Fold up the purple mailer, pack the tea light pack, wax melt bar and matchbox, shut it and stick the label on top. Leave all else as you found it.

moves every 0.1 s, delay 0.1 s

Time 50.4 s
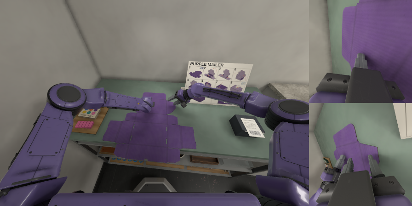C548 R531640376441575530575565488048e604569293 L490650381507572569493570429000e428562307 E500549

R504508503502496506490
R499512502501496507500
R493515502500497507500
R492514501
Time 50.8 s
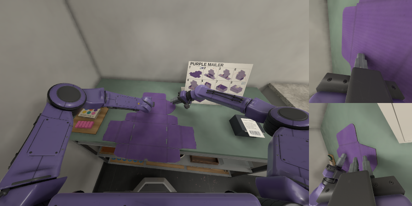C548 R532643376433568529569572493016e606577291 L490650381507572570493570429000e429562307 E500549

hold
R498503502500500501500
hold
hold
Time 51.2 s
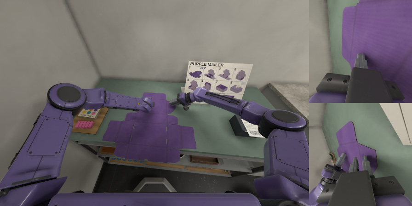C548 R530645376430566528567574494016e605579292 L490650381507572570493570429000e429562307 E500549

R500501501500500500484
hold
hold
hold
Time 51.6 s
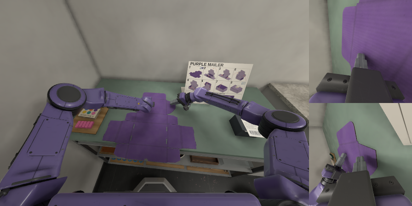C548 R530645376430565528567574494000e605579292 L490650381507572570493570429000e429562307 E500549

R500502502 L500508499
L500500499
L500491496
L498482479e488482494
L497476459e481473490
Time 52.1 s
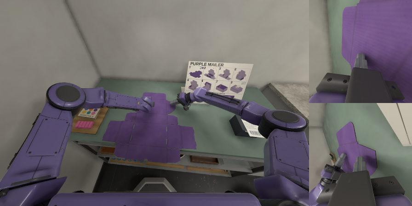C548 R530645376430566528567574494000e605579291 L490649379507573568493569428000e428559305 E500549

L498479440e479474489
L499488433e483478490
L501496431e489485493
L501500431e495487494
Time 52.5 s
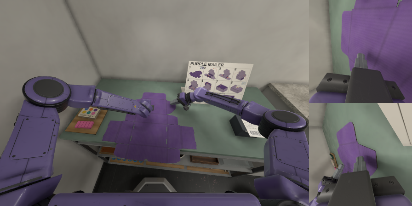C548 R530645376430566528567574494000e605579291 L489643364507573568493569428000e422553303 E500549

L502501431e499490496
L501502430e504491498
L501501430e510492499
L501502430e515494501
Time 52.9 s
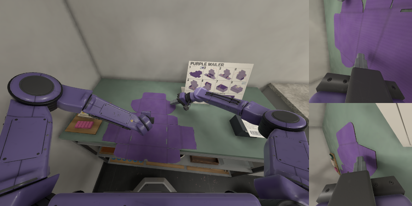C548 R530645376430566528567574494000e605579291 L490642341507573568493569428000e421549301 E500549

L501505432e520498504
L501509437e526504506
L501514455
L501518475
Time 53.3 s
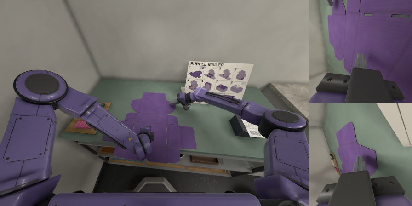C548 R530645376430566528567574494000e605579291 L490644316507573568493569427000e429549302 E500549

L500521492
L500521499
L499516499
hold
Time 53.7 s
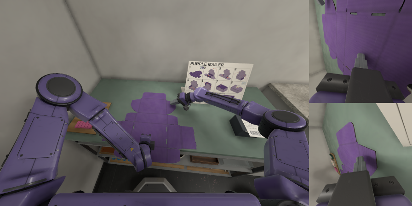C548 R530645376430566528567574494000e605579291 L490650313507573568493569428000e432552304 E500549

hold
hold
hold
hold
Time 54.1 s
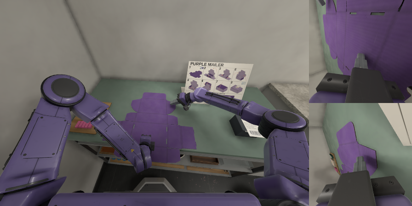C548 R530645376430566528567574494000e605579291 L490650313507571570493570429000e434553305 E500549

L500499499
L500489502
L500481517e478484493
L500476535e471484491
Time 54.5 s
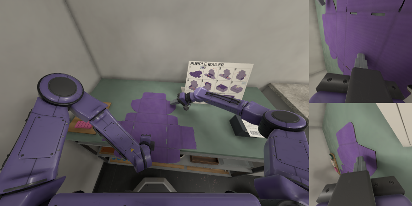C548 R530645376430566528567574494000e605579291 L490647314507573568493569428000e431550303 E500549

L499482552e470490492
L499490563e476497495
L499497569e483503498
L500499571e489508501
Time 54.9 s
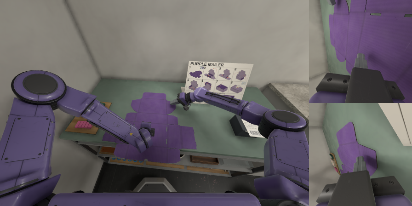C548 R530645376430566528567574494000e605579291 L490643333507573568493568427000e423548301 E500549

L499499571e494509502
L499499570e498509503
L499499571e504512505
L500500570e509512506
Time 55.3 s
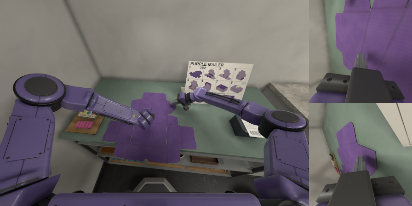C548 R530645376430566528567574494000e605579291 L490643354507573568493568427000e422551302 E500549

R500500500 L500504569e513517508
L500508564e516521509
L500513545
L500517524
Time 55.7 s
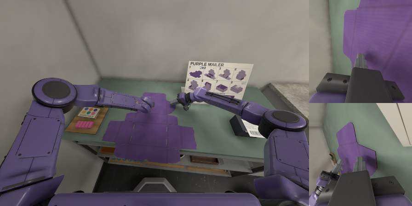C548 R530645376430566528567574494000e605579291 L490645376506573568493568427000e425556304 E500549

L501521507
L501522500
L501516499
L500511499
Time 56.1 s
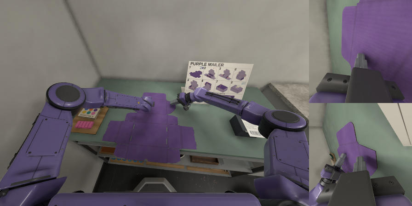C548 R530645376430566528567574494000e605579292 L490650381507572569493569428000e429562307 E500549

hold
hold
hold
hold
R500497501497498492515
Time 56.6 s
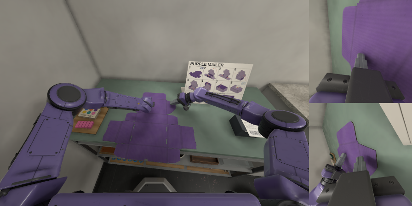C548 R530645376430566528567574494000e605579292 L490650381507572570493570429000e429562307 E500549

R501493500494496484531e486474510
R503492500492494475500e475465517
R505496499491493470517e468465518
R507499500491492468500
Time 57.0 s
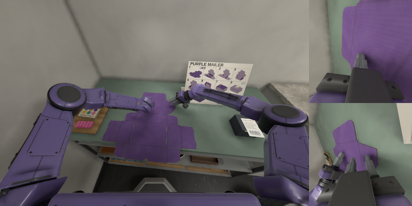C548 R531643375442578521579561493045e599570296 L490650381507572570493570429000e429562307 E500549

R507500500491492467517
R507502500491492467500
R507505499491493468505
R506515500493494474500
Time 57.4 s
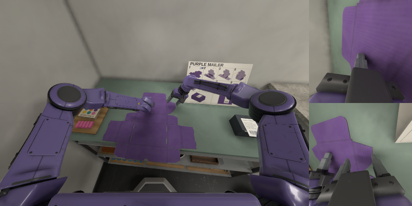C548 R533643375473596507596527497070e584562302 L490650381507572570493570429000e429562307 E500549

R504524501495496482500
R503527501497498490500
R502521501
R501512501
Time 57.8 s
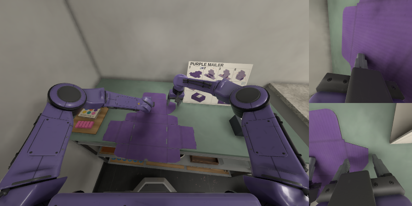C548 R534650374492600501600507500070e575565305 L490650381507572570493570429000e429562307 E500549

R500506501
hold
hold
R497502501
R494501501
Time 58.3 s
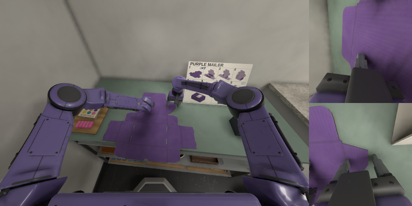C548 R534651374494600501600506500070e574565306 L490650381507571570493570429000e429562307 E500549

R492500501
R491500501
R493500502
R495500502
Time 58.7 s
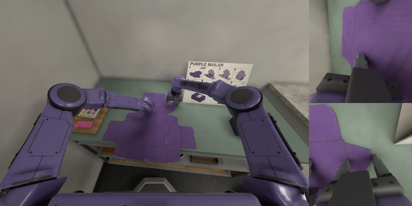C548 R532651374493600501600507500070e573565306 L490650381507572570493570429000e429562307 E500549

R497500502503500500500e504498499
R497499502507500500500
R496498502510500500500
R496498501512500499500
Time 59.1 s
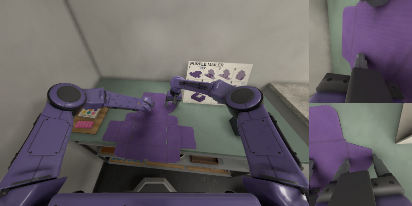C548 R531650374494600504600506500070e573564305 L490650381507572570493570429000e429562307 E500549

R498499502513501499500
R499499502513501499500
R499498503511503500500
R499497503508505501500
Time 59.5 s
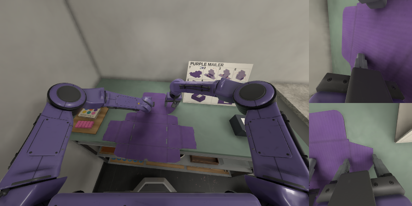C548 R530649374495598520600505500070e576556303 L490650381507572570493570429000e429562307 E500549

R499495505505509506500
R499494505502512511500
R500492505501511517500e526503494
R501491504500507521500e538511491
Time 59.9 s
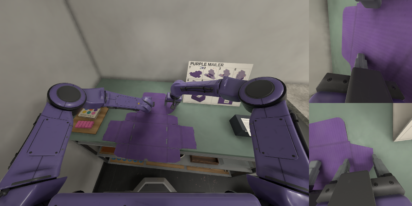C548 R530647375491596527599512490070e580554302 L490650381507572570493570429000e429562307 E500549

R501491502501502524500e545518489
R501491501501500525500
R501490501501500526500
R502490502501500525500
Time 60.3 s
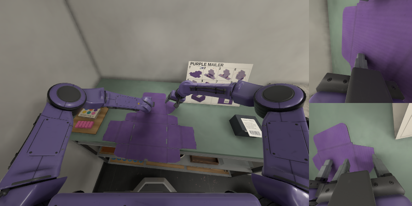C548 R530644375470591529593535487070e591558299 L490650381507572570493570429000e429562307 E500549

R503491502501500525500
R504492502501500524478
R505497502501499519500
R506501503502498513468
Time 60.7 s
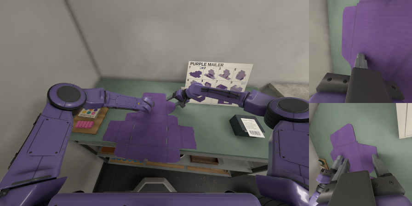C548 R531640375443576530577563488048e605570292 L490650381507572569493570429000e429562307 E500549

R505506502502496508500
R504508502502496506490
R499512502501496506500
R493515502500497507500
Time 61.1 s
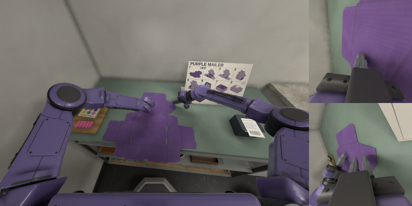C548 R533641376435570530571570492016e607575291 L490650381507572569493570429000e429562307 E500549

R492513502
hold
hold
R500502502
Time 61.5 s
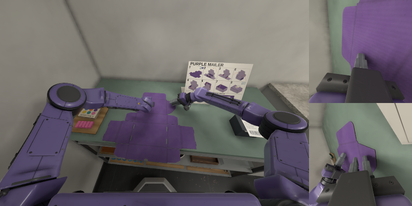C548 R531645376430566528567574494016e606580291 L490650381507572569493570429000e429562307 E500549

R500502502500500500484
hold
hold
hold
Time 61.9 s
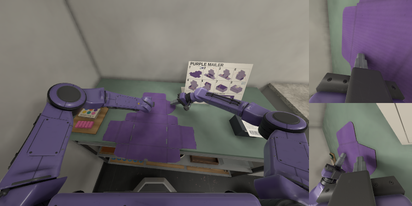C548 R531645376430566528567574494000e606580291 L490650381507572570493570429000e429562307 E500549

L500509499
L500501499
L500491496
L498482478e488481494
L497476458e480474490
L498480440e479474489
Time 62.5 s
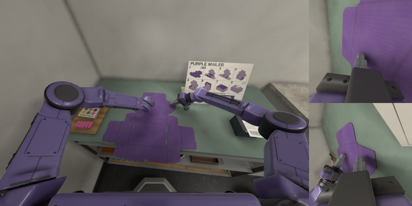C548 R531645375430566528567574494000e606580290 L490647376507573568493569427000e425557304 E500549

L499488433e483478490
L501496431e491485493
L502500431e495488495
L502501431e499490496
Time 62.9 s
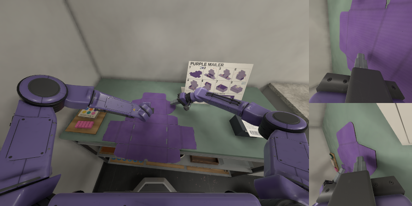C548 R531645376430566528567574494000e606580290 L489643355507573568493569428000e421551302 E500549

L502501430e504491498
L501501430e509492499
L502502430e514494502
L501505431e522498504
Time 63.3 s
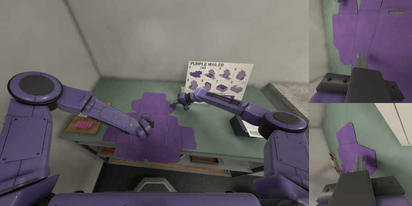C548 R531645376430566528567574494000e606580291 L490643332507573568493569428000e423548301 E500549

L502509436e528503506
L501514455
L501518475
L500521492
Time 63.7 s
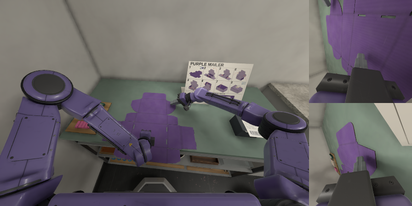C548 R531645376430566528567574494000e606580291 L490646313507573568493569428000e431550303 E500549

L500521499
L499516500
hold
hold
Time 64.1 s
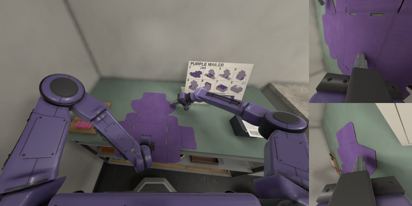C548 R531645376430566528567574494000e606580291 L490650313507572569493569428000e434553305 E500549

hold
hold
hold
L499499500
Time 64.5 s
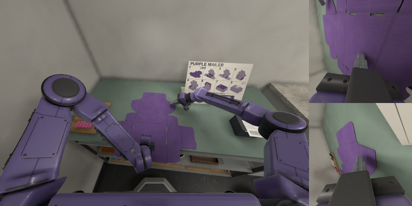C548 R531645376430566528567574494000e606580291 L490650313507571570493570429000e434553305 E500549

L499489503
L499481517e478485493
L499476535
L498482552
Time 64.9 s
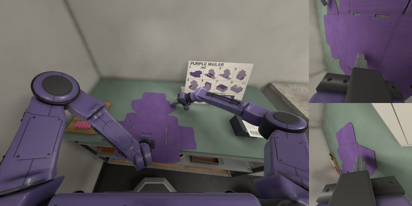C548 R531645375430566528567574494000e606580290 L490645317507573568493568427000e429549302 E500549

L499490564
L499497569e482504498
L500499571e487508501
L499499571e492510502
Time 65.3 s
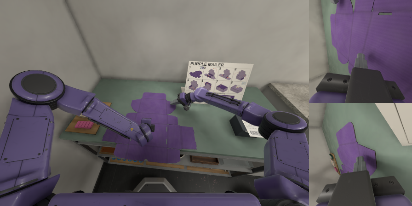C548 R531645375430566528567574494000e606580290 L490643338506573568493568427000e422549301 E500549

L499499570e499511504
L499499570e504512505
L500500570e508515507
L500504569
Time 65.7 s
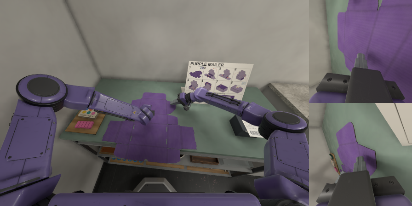C548 R531645376430566528567574494000e606580290 L490643359506573568493568427000e422551302 E500549

L501508564
L500513545
L501517524
L501521507
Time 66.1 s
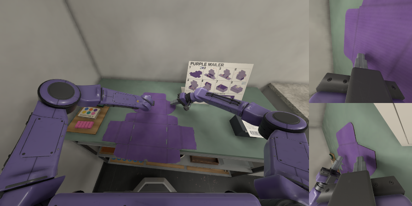C548 R531645375430566528567574494000e606580290 L490647379507573568493568427000e428559305 E500549

L501521501
L500517499
hold
hold
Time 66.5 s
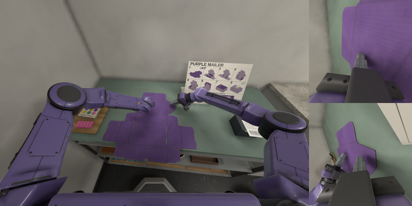C548 R531645376430566528567574494000e606580292 L490650381507572569493570429000e429562307 E500549

hold
hold
hold
R500497501497498492515
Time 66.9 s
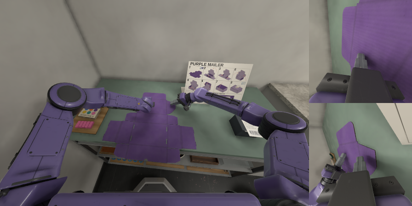C548 R531645376430566528567574494000e606580291 L490650381507572569493570429000e429562307 E500549

R501493500494496484531
R502492500492494475500e476465517
R504496500491493470517
R506499500491492468500
